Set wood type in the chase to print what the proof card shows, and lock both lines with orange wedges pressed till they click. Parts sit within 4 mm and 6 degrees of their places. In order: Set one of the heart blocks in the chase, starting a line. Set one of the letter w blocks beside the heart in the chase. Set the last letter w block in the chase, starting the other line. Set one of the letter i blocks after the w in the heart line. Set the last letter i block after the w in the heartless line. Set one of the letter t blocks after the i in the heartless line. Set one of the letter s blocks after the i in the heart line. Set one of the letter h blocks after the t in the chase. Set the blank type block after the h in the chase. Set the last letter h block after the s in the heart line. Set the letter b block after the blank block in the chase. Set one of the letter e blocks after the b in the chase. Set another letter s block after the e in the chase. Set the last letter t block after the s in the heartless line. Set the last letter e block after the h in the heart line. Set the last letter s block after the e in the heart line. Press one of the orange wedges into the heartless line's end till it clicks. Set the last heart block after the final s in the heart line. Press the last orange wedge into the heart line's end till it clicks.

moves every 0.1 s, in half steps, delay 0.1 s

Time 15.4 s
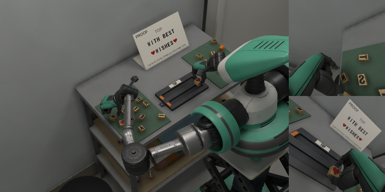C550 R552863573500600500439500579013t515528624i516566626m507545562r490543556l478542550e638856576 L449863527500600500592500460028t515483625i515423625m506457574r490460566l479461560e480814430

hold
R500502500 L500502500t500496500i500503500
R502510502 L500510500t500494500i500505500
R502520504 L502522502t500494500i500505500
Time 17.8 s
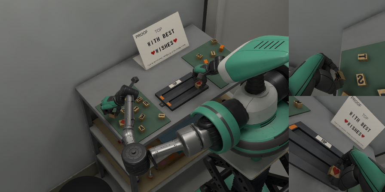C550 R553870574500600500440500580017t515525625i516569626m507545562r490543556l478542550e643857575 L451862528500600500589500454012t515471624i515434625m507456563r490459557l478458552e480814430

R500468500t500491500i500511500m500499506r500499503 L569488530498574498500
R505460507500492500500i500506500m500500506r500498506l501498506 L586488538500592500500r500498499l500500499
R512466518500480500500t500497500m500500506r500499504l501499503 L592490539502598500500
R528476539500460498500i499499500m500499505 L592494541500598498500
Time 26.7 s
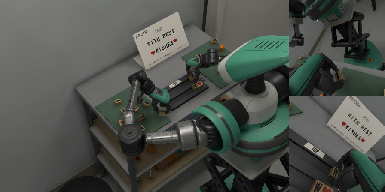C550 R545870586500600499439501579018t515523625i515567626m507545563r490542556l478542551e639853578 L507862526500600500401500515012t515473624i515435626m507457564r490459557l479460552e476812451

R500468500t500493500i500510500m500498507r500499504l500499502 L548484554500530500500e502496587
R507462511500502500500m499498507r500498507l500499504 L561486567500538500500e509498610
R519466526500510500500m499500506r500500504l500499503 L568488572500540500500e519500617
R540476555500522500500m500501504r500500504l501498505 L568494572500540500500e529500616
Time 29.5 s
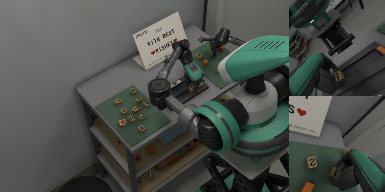C550 R576870629500600500494500600014t515525624i515564625m506544574r490540566l478539559e656847580 L545870567500600500440501580012t515472624i515435626m507456563r490458556l478459551e504816512

Rt501516496i502486496
Ri502487496m500500497r500500497l501501497
Rm500500497r500500497
Rm500500497l500500498
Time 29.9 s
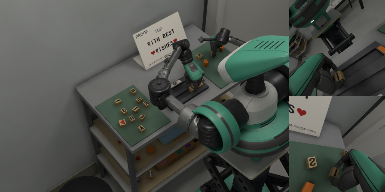C550 R576870629500600500494500600013t515526624i515564625m506544569r490540561l479540556e656847580 L545870567500600500440501580012t515472624i515435626m507456563r490458556l478459551e504816512

R500494500m500500497r500500497l500500498 L500500500t500493498i501508498
R500486500 Lt500501500i500501500
R500472500m500500497r500501497l500501498 Li500499500
R500458498 Lt500501500i500499500
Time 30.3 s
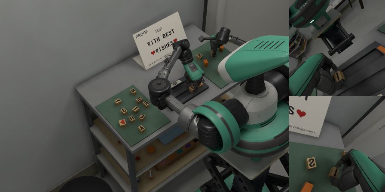C550 R576868629500600500494500600013t515526624i515564625m506544567r490540559l479540554e656846581 L545870567500600500440500580015t515474624i515433626m507456563r490458556l478459551e504816512

R500458498t502515497m500500497r500501498l500501498 Lt500502500i500498500
R498474500 L500496500t500503500i500498500
R500490500 L500486498t500508500i500491499m500501504r500501504l500500502
R500494500m500501499r500501499l500501499 L502468500t500508500i500491499m500501506l500501503
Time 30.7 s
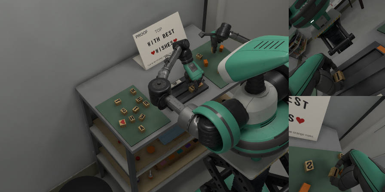C550 R576862629500600500494500600013t516526624i515564625m507544564r490541557l478541552e655845582 L545869567500600500440500580020t515478624i515429626m507456564r490458557l478459552e504816512

R495490491500496500500 L491462495500494500500i500493500m500500506r501503504l501502506e485478490
R483488476500490500500e493494505 L473468487500480500500m499500506r500501505
R462488449500482500500e485498504 L441478473500458500500m499500505l500500503
R440488423500474500500 L408480459500434500500m500500504r500499503l500500502
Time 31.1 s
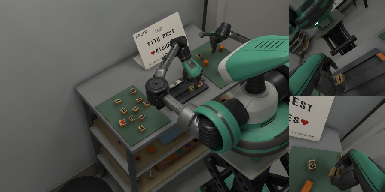C550 R573860625500600500488500599013t516526624i515564625m507545563r490542556l478542551e653845582 L539863565500600500430500571029t515483624i515422626m506457572r490460564l479461558e497813507

R425488403500466500500 L385484448500416500500m500500502r500500502l500500502
R419492396500464500500 L377488446500410500500i500501500r500500502e413498361
R421498396500464500500 L379494446500410500500e432494359
R423504399498464500500 L381496448500410500500e450494359
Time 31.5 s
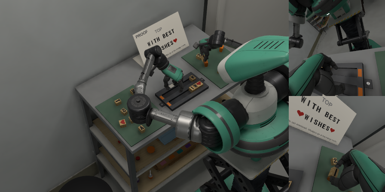C550 R556859602500600500462500592013t516526624i515564625m507545563r490542556l478542551e644848582 L513861553499600500401499511029t515484624i515423626m506457574r490460566l478461559e480812481

R425508399498464500500 L381500446500410498500e466496361
R427512401498464500500 L379502446500410498500e481496367
R437514416500470502500 L379508446500412500500e492494376
R455514440500480502500 L383512448500414500500
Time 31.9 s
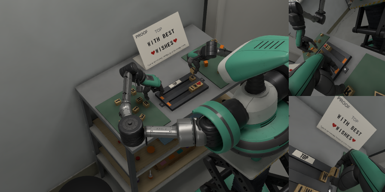C550 R543861586501600500444500583013t516526624i515564625m507545563r490542556l478542551e632850580 L491861544500600500410500457029t515484624i515423626m506457574r490460566l478461559e476811454

R476514465500488502500 L402518457500426500500
L431514470500448500500
R498502498 L462512483500470502500
R502500502498500500500
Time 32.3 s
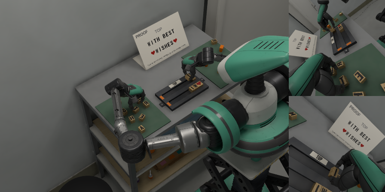C550 R540863581500600500439500579013t516526624i515564625m507545563r490542556l478542551e630852579 L476864537501600500433501426029t515484624i515423626m506457574r490460566l478461559e477811440

hold
hold
R500500500
hold
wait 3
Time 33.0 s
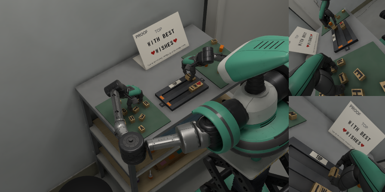C550 R540863581500600499439501579013t516526624i515564625m507545563r490542556l478542551e630852579 L476865537500600500434500425029t515484624i515423626m506457574r490460566l478461559e477811440

hold
R500510500 L502508500t500495500i500506500
R500520500 L502518500
R502524500 L502526500t500495500i500506500
R502520500 L500526500t500496500i500507500
R502518500 L500518500t500496500i500506500
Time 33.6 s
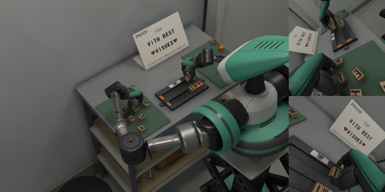C550 R540866582500600499439501579013t516526624i515564625m507545563r490542556l478542551e632853579 L476868538500600500434500425021t515479624i515429626m506457574r490460566l478461559e477812440

R502516500 L500510500t500496500i500507500
R506512503 L500504500t500496500i501507500
R507506505 Lt500496500i500505500
R507502505 Lt500496499i501506498
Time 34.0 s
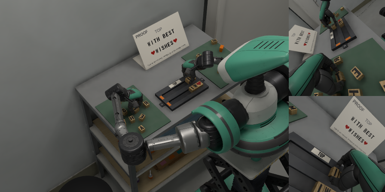C550 R541870582500600499439501579013t516526624i515564625m507545563r490542556l478542551e634854578 L476870538500600500434500425014t515475625i515435627m506457574r490460566l478461559e477813440

R504500504 Lt501490497i502511496m500500497r500500497l501500498
R502500502 Lt501485496i502515495
Lm500500497r500500497l501500497
Lm500500497r500500497
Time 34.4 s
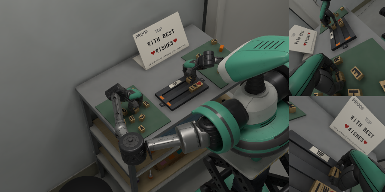C550 R541870583500600499439501579013t516526624i515564625m507545563r490542556l478542551e634854578 L476871538500600500434500425013t515475624i515437625m506457571r490460564l479461558e477813440

Lm500500497r500500497l500500498
Lm500500497r500500497l500500498
Rt500507498i501493498 L500494500
Rt500499500i500499500 L500486500m500500497r500499497l500499498
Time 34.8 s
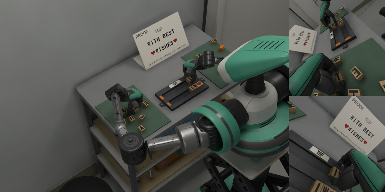C550 R541870583500600499439501579013t516526624i515564625m507545563r490542556l478542551e634854578 L476871538500600500434500425013t515475624i515437625m506456568r490460560l479460555e477813440

Ri500501500 L500472500
R500500500t500499500i500502500 L500458500m500500497r500499498l500499498
Rt500499500i500502500 L509456505500494500500
R500496500t500498500i500503500 L526466515500484500500
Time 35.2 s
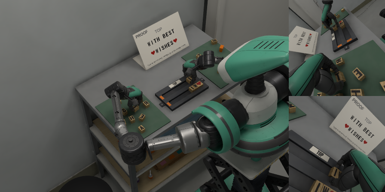C550 R541870583500600499439501579017t515524625i515566625m507545563r490542556l478542551e634854578 L476864538500600500434500425013t515475624i515437625m506456565r490459558l478459553e477811440

R500484500t500493500i500510500m500498503r500500503l501498502 L552478534498468500500m500499498r500499499l500499499e500488498
R500468500t500492500i500512500m500500506r500499504l500499503 L580484554498450500500e497484508
R503462508t500495500i500507500m500500506r500497504l501498505e495482511 L601486568500438500500e495484526
R511470523500496500500m500500506r500499505l500499504e506482515 L607490571502432500500r499499499l500500499e493488543
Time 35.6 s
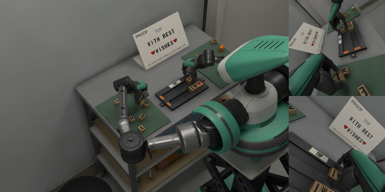C550 R541865583500600499439501579029t515517625i515577626m507544568r490541560l478541554e633853579 L490860547500600499461499408014t515475624i515437625m506455562r490458557l478458551e476809442

R519474548500492500500m500499505r500500504 L607490571502432500500
R529484576500488500500r500501503l500500502 L607498569502434500500
R539486601500484500500m500500502r500500502 L607498571502434500500
R543492614500482500500r500500502l500500502 L606502573502432500500
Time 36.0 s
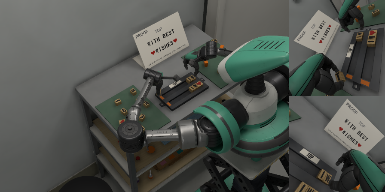C550 R545861594500600500434501576029t515516625i515577626m507543573r490541564l478540557e641848582 L509859559500600499500499400014t515475624i515437625m506455562r490458556l478458551e475807459

R543500614500482500500 L608506573500430500500e532498659
R541506611500482502500l501500501 L606512573500432502500e553500667
R537512597502484502500l501499501 L593514563500440502500e565504650
R528516572502490502500 L569516546500454502500e560510610
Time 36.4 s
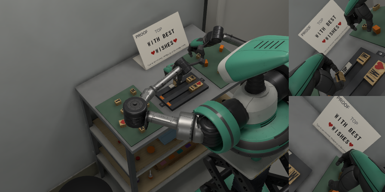C550 R554861617501600499425501566029t515516625i515577626m507544574r490541566l479540559e650843584 L530860573500600500545499411014t515475624i515437625m506455562r490458556l478458551e484808490

R515516542500494500500 L541514527502472500500e543508565
R506508517 L519506510502488500500e521504529
L504504498500496500500
R500498498502500500500
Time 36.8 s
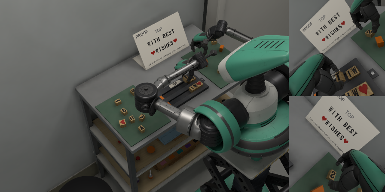C550 R557864624501600499422501563029t515516625i515577626m507544574r490540566l479539560e652843584 L538863578500600500560500420014t515475624i515437625m506455562r490458556l478458551e490809498

L500500500
Rt500502500i500498500
R502508502t500505500i500495500 L500508504
R506516505t500505500i500495500 L497520506
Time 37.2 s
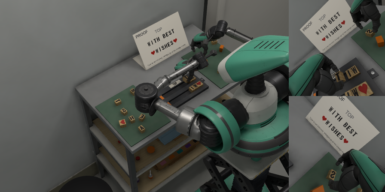C550 R557864624500600500422500563027t515517625i515576626m507544574r490540566l479539560e652843584 L538863578500600500560500420014t515475624i515437625m506455562r490458556l478458551e490809498

R505524507t500505500i500495500 L498526504
R504526504t500505500i500495500 L500522502
R502522500t500504500i500494500 L500518500t502485496r500499500
R500512500t500505500i500494500 L502516500
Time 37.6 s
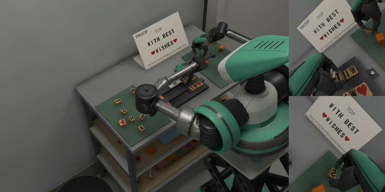C550 R558869625500600500422501563017t516524625i515568626m507544574r490540566l479539560e653844583 L537868579500600500560500420013t515474624i515437625m506455562r490458556l478458551e490811499

R500504500t499505500i500494500 L504514502
Rt500501500i500498500 L506510505
Rt500506498i501494498l500500499 L506506505
Rt501511497i502489497m500500497r500500497l500500498 L506502505
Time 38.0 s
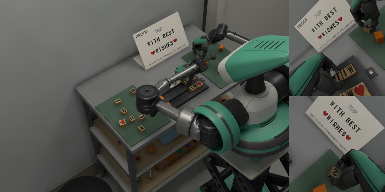C550 R558870625500600500423500563014t515526625i515566626m507544574r490540566l479539560e654844582 L538870580500600500560500420013t515474624i515437625m506455562r490457556l478458551e491813500

Rt501515496i502485496l501500497
Ri502486496m500500497r500500497
Rt501515496i502486495m500500497r500500497l501501497
Rm500500497
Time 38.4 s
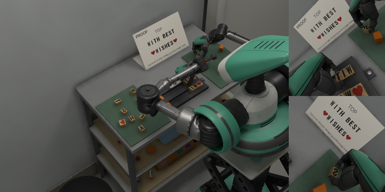C550 R558870625500600500423500563012t515527624i516564625m507544570r490540562l479539556e654844582 L539870580500600500560500420013t515474624i515437625m506455562r490457556l478458551e491813500

Ri502486496m500500497r500500497l500500498
R500496500m500500497r500500497l500500498 Lt501491498i501509498
R500488500 Lt500499500i500502500
R500476500t502515496m500500497r499501497l500501498 L500502500t500501500i500499500
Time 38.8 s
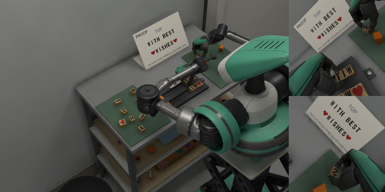C550 R558870625500600500423501563012t515527624i516565625m507544567r491540559l479540554e653844583 L539870580500600500560500420014t515475624i515436626m506455562r490457556l478458551e491813500

R500460500 Lt500501500i500499500
R502456498500494500500 Lt500501500i500498500
R510464497500478500500m500501498r500501499l500501499 L500498500t500502500i500497500
R523480495500458500500 L500490500t500507500i500488500m500501503r500501502l501501502
